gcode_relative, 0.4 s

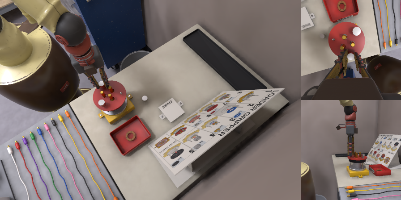R 480 33 149, 1 -1 -100, -67 -74 0, 22. Base. Camera 851 -189 784, -23 35 -91, 89 45 -5

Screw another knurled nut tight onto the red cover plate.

G91 G1 X0.6 Y-0.2 Z-0.1 A0.5 B-0.1 C-49.0 S0.0
